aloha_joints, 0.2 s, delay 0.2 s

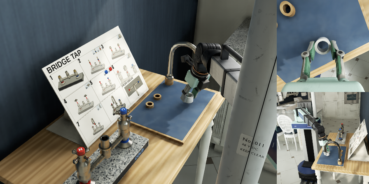R joints -39 84 100 101 7 -68 156, 598 472 50, 15 27 -95, 87 -49 0, 38. Torso joints 692. Camera -357 144 724, 72 42 -55, 51 -86 0
[-0.675, 1.471, 0.100, 0.101, 0.124, -1.181, 2.727, 0.40, 0.692]

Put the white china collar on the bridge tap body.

[-0.722, 1.600, 0.086, 0.086, 0.133, -1.325, 2.695, 0.30, 0.692]
